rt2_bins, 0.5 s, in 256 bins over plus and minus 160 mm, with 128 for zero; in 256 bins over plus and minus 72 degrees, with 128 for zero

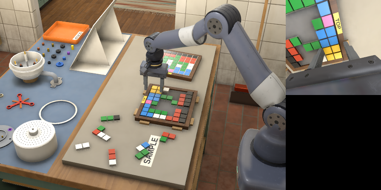R 558 -250 72, 0 0 -100, 100 1 0, 57. Base. Camera 276 1036 1035, 20 -77 -61, -97 -25 0

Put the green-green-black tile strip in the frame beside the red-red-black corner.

0 176 197 129 128 128 144 46 128 128 128
